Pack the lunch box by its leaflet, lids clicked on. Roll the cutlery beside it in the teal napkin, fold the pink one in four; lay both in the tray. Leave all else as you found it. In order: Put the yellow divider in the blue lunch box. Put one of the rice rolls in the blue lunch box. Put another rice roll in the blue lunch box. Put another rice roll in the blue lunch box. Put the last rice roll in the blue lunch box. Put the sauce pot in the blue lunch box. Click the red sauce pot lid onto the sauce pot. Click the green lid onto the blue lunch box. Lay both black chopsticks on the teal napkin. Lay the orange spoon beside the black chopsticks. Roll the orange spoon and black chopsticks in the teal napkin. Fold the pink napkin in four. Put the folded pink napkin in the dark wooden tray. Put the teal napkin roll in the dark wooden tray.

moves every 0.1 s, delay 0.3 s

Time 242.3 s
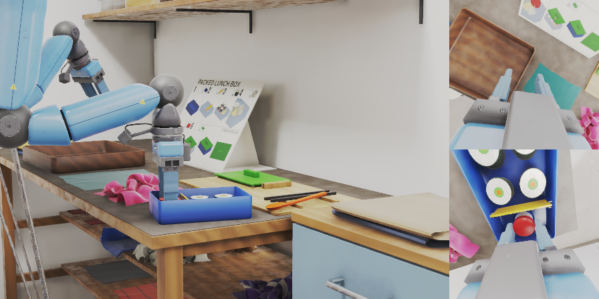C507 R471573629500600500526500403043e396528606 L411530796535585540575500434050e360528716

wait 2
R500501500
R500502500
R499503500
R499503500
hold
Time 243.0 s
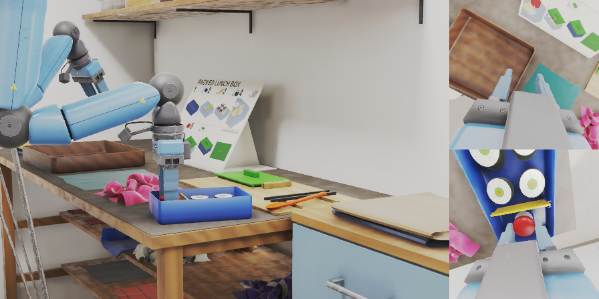C507 R471572629500600500526500403043e396528606 L411530796535585540575500434050e360528716

hold
R501501500500500501512
hold
R500501500500500500500
hold
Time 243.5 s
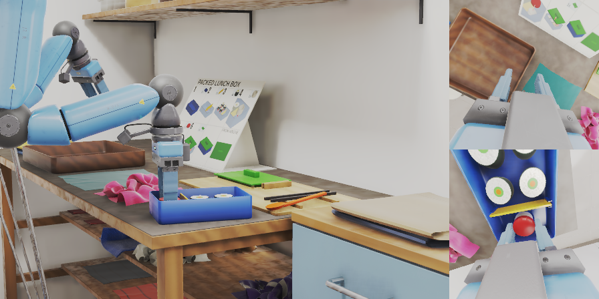C507 R471573629500600500526500403043e395528606 L410530796535585540575500434050e360528716

hold
hold
hold
hold
R500494500
R500489500
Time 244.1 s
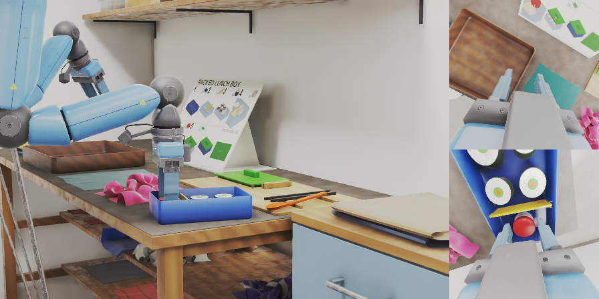C507 R471573629500600500526500403055e396528606 L411530796535585540575500434050e360528716

R500484500
R500481500
R500483500
R500488500
hold
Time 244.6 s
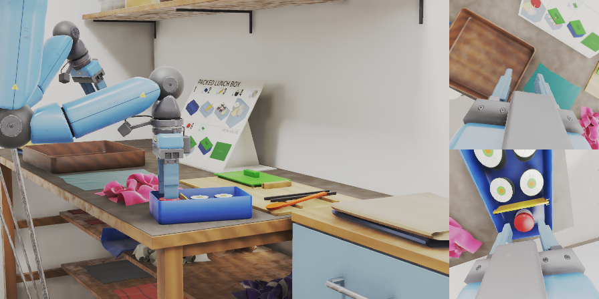C507 R471568629500600500526500403055e397528607 L411530796535585540575500434050e360528716

R500499500
hold
hold
R504500509500503500500
R509499520500507500497
R514499530500511500500
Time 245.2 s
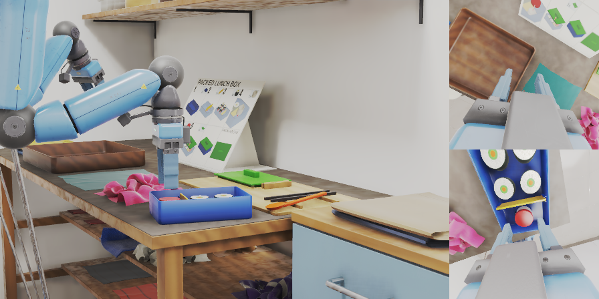C507 R471564629500600500526500403055e398529607 L411530796535585540575500434050e360528716

R517500537500513500500
R518499540500514500500
R518499540501514500496
R518499540501514500500
R518498540501515500500
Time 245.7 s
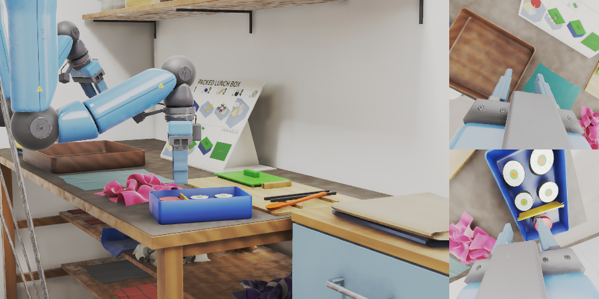C507 R478564644500600499508499400052e408530609 L411530796535585540575500434050e360528716

R517496539501515500500
R517495539500514500496
R518494539500514500500
R518493539501514499500
R518491539501514499500
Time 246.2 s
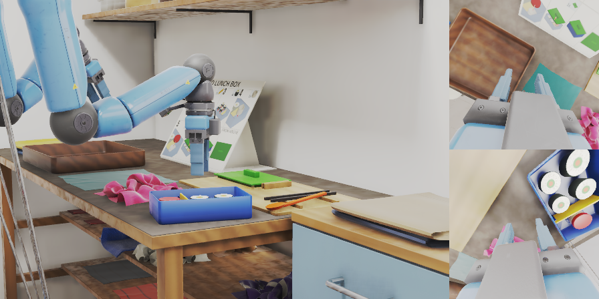C507 R489562668500600499478499402044e428528623 L411530796535585540575500434050e360528716

R517490539500514500497
R517489538500514500500
R518489538501514500500
R518488538501515500500
R517488538501515499496
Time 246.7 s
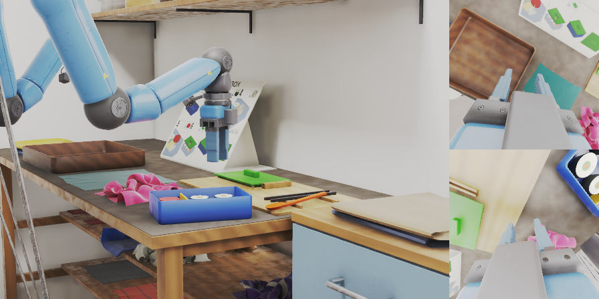C507 R498558688500600499455499411041e439522635 L410530796535585540575500434050e360528716

R517488538500514499500
R517488539500514500500
R517488538501514500500
R517488538501514499497
R517488537500513499500
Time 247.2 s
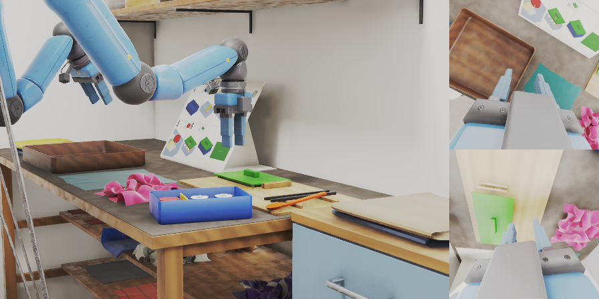C507 R508552709500600499432499427037e452510651 L411530796535585540575500434050e360528716

R516489535500513500500
R513491528501511500500
R510493521501507499500
R505496511501504499500
R502498503
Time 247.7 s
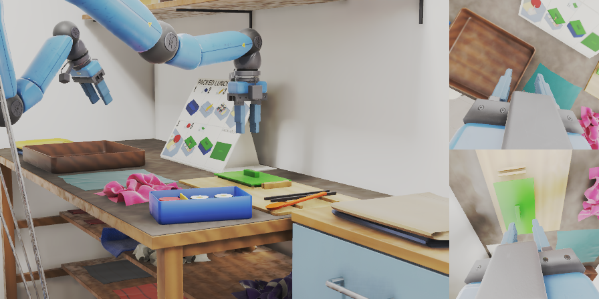C507 R517546729500600499415499447034e463488668 L411530796535585540575500434050e360528716

hold
hold
hold
R500503500e501501501 L500503500e500503501
R500509500e501507501 L500509500e500509501
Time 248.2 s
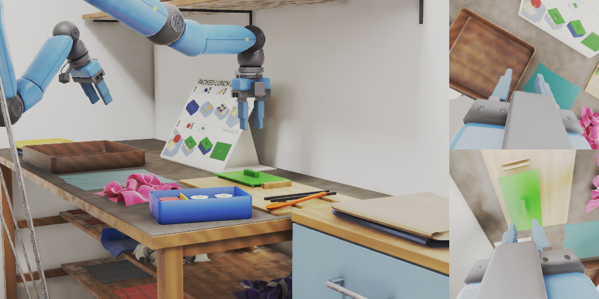C507 R519545733500600500412500452034e466478673 L410530796535585540575500434050e360528716

R500516500e500515501 L500516500e500516501
R500522500e500518501 L500522500e500520499
R500525500e501517501 L500525500e499521498
R500522500e501518501 L500522500e499520499
R499519500e500519500 L500519500e500520501
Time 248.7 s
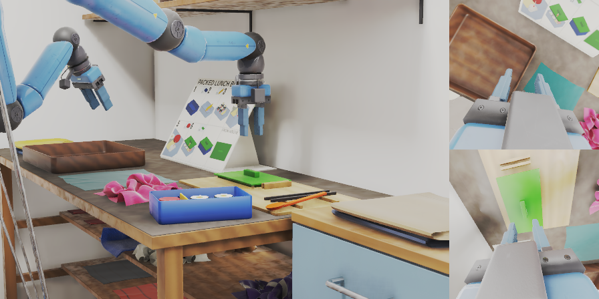C507 R519552733500600500413500452034e467483673 L411537796535585540575500434050e360534716

R499518500500500500500e500520500 L500518500e500520501
R500520499e500520500 L500519500e500520501
R500520500e500519500 L500520500e500520500
R500519500e500519500 L500519500e500520500
R500518500e500520500 L499518499e500520501
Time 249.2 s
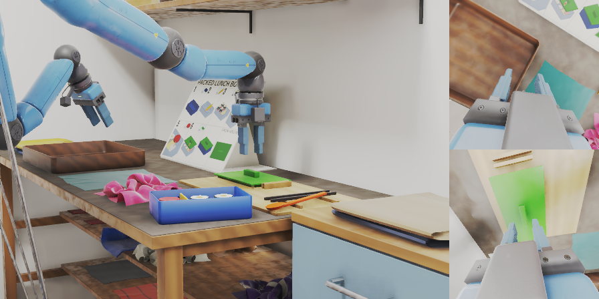C507 R519562733500600500413500452034e467492674 L411548797535585540575500434050e360543715

R500517500e500521499 L499517499e501520502
R500512500e499522499 L500513500e502519504
R500506500
hold
hold
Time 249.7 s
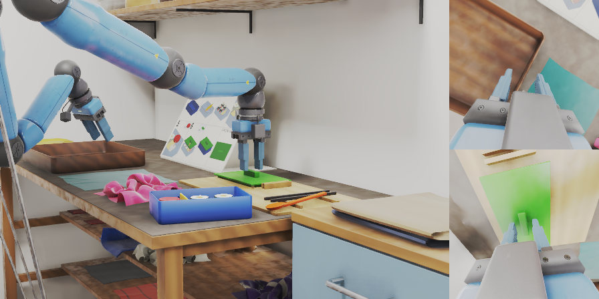C507 R519573733500600500413500452034e467503674 L410558796535585540575500434050e360554715

R499500499 L499501499
hold
R500500500500500500497
R500501500
R500503500
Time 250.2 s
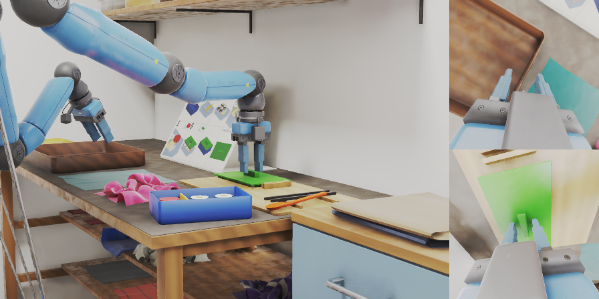C507 R519573733500600500413500452034e467506674 L410559796535585540575500434050e360557716

R499505500
R499506500
R500505500500500500494
R500503500
hold
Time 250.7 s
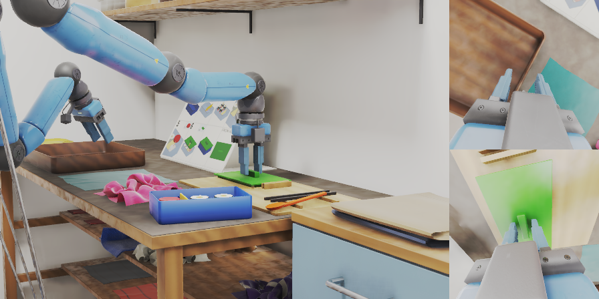C507 R519575733500600500413500452031e467505674 L411559796535585540575500434050e360557716

hold
hold
R500500500500500500474
hold
hold
hold
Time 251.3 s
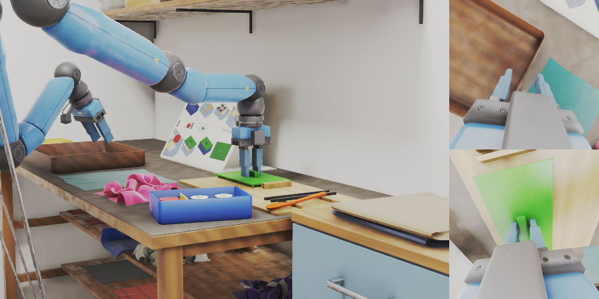C507 R519576733500600500413500452025e467505674 L411559796535585540575500434050e360557716

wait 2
R500498499 L500498500
R500494499e500494500 L500493500e500494501
R500487500e501484501 L500486500e500486500
R500479500e500480500 L500480500e500481500
R499473500e499483499 L499475499e501479503
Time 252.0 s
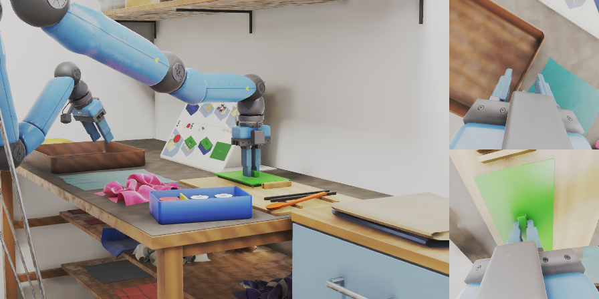C507 R519576733500600500413500452015e467505674 L411558796535585540575500434050e360557716

R499474499e499483499 L499475499e501479503
R499479499e500480500 L500479500e500479501
R500480499e500478500 L500480500e500479500
R500479500e500479500 L500479500e500479500
R500479500e500479500 L500479500e500479500
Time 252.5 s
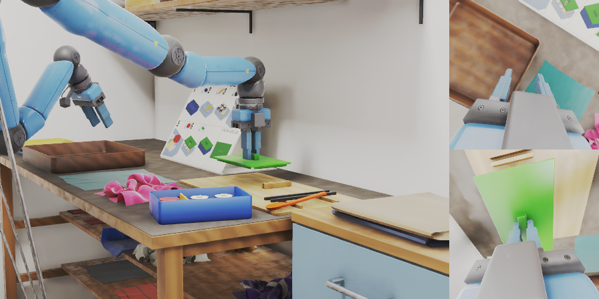C507 R519564733500600500413500452015e467496674 L410546796535585540575500434050e361547717

R499479500e500479500 L500479499e500479500
R500479500e500479500 L500480499e500479500
R500481500e500479500 L499482500e499480499
R500486500e501477501 L499487500e498481496
Re501486501 L500494500e498489497
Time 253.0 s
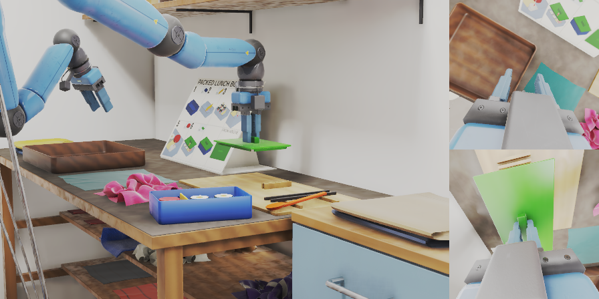C507 R519552733500600500413500452015e467484674 L411534796535585540575500434050e361535717

hold
hold
hold
hold
R497500491500497500500
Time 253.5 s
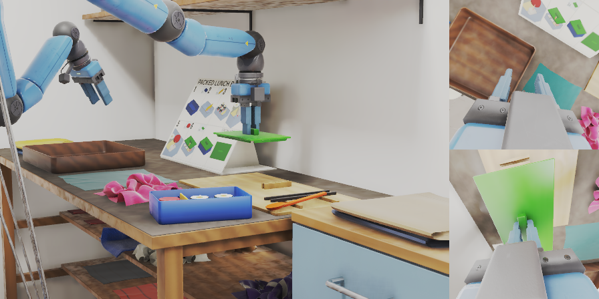C507 R519548733500600500413500452015e467476674 L410530796535585540575500434050e360528716

R494502482500493500500
R491506472500490500500
R490507466500487500500
R488508463500486501500
R488507463499486501500
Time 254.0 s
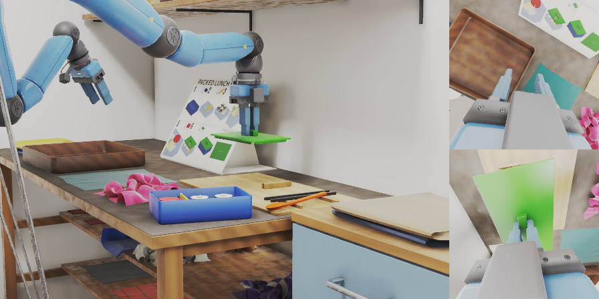C507 R517549728500600500416501445015e464485670 L411530797535585540575500434050e360528716

R489507464499486500500
R489508464499486500500
R488508464500486500500
R488507464500486500500
R489507464499487500500
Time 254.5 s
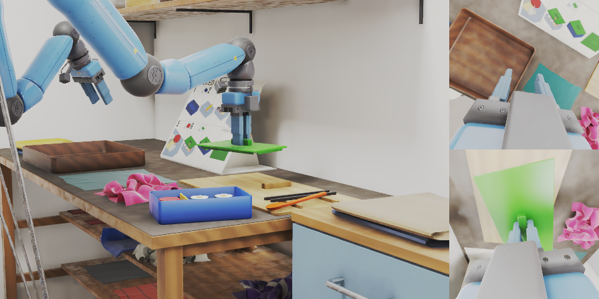C507 R511553709500600500434501425015e456506655 L411530797535585540575500434050e360528716

R489507465499487501500
R489508465500486501500
R489508464500486500500
R489507464499486500500
R489506464499486500500
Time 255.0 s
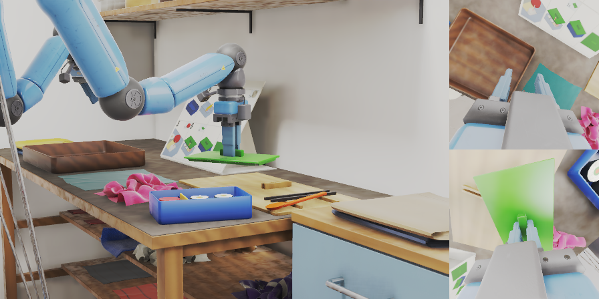C507 R505557689500600500456500410015e446518640 L411530796535585540575500434050e360528716

R489506464500486500500
R489506465500487500500
R489505467499488500500
R490504468499488500500
R491503469500488500500
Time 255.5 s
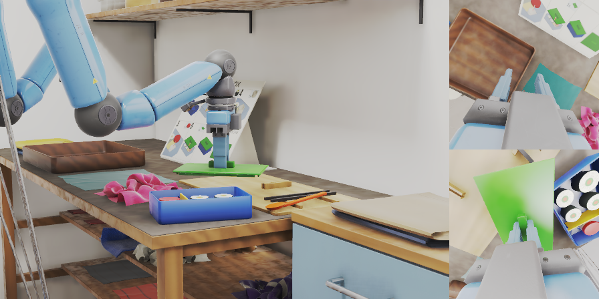C507 R498561667500600501484501401015e434526625 L411530797535585540575500434050e360528716

R491503470500489500500
R491502470500489500500
R491501470499489500500
R491501470499489500500
R491502470500489500500
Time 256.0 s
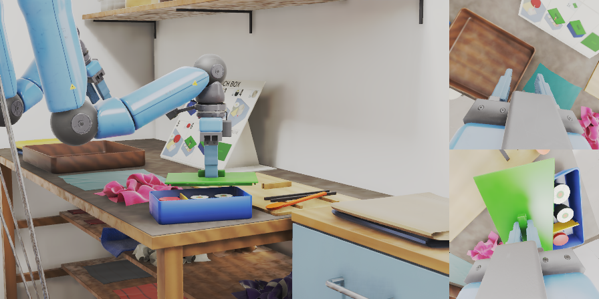C507 R493563651500600501504501400015e426528618 L411530797535585540575500434050e360528716

R491503473500490500500
R493504478499492500500
R496504487499495500500
R499503496
R500502500
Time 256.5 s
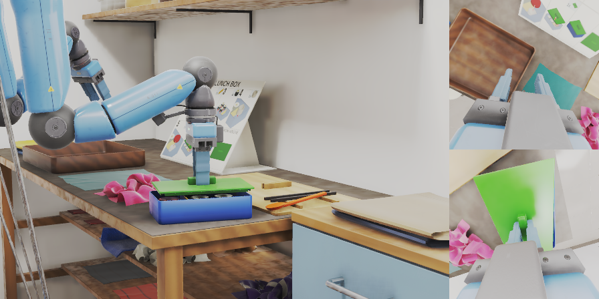C507 R488564636500600501524500403015e416530613 L411530796535585540575500434050e360528716

hold
hold
R500499500
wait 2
R500500500
R500501501
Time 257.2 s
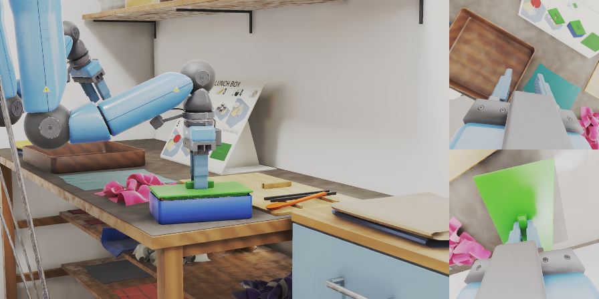C507 R488566634500600500527500404015e414530612 L411530796535585540575500434050e360528716

R500502501
R500502500
R499502500
R500502500
R500502500
R500503499
hold
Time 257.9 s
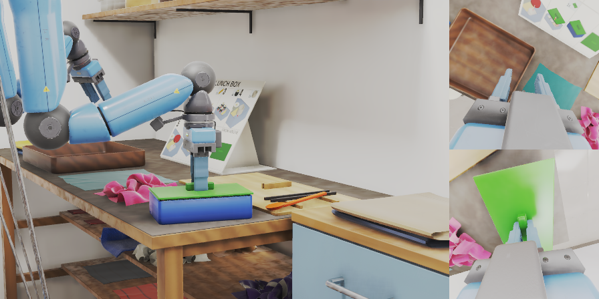C507 R487567634500600500527500404015e414530612 L411530797535585540575500434050e360528716

R500504500
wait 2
R500505499
R500506499
R500507499
R500508500
R500509500
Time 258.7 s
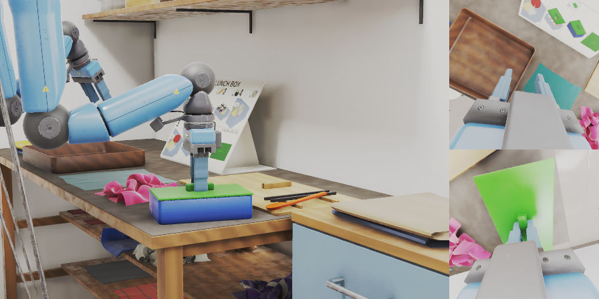C507 R488567634500600500527500404015e414530612 L410530796535585540575500434050e360528716

R500510500
R500511500
R500513499
hold
R500514499
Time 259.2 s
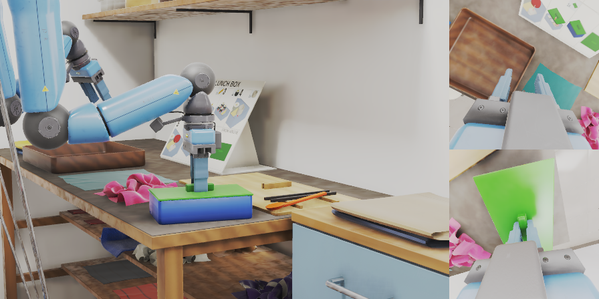C507 R488567634500600500527500404015e414530612 L410530796535585540575500434050e360528716

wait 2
R500512500
R500510500
R500507500
R500504499
R500501499
R500498500
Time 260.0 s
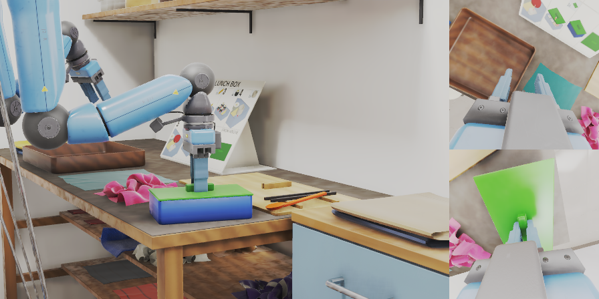C507 R488567634501600500527500404015e414530612 L410530796535585540575500434050e360528716

R500496500
R500495500
hold
hold
hold
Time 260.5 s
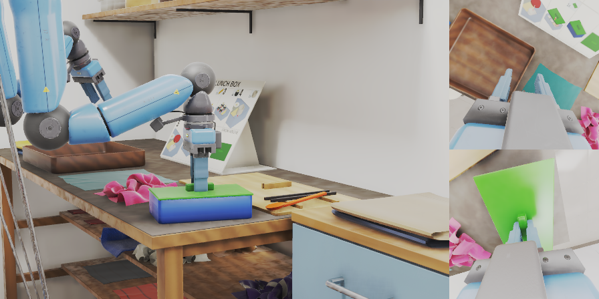C507 R488567634500600500527500404015e414530612 L411530797535585540575500434050e360528716

R500500500
R500501500
R500502499
R500502500
R499501500
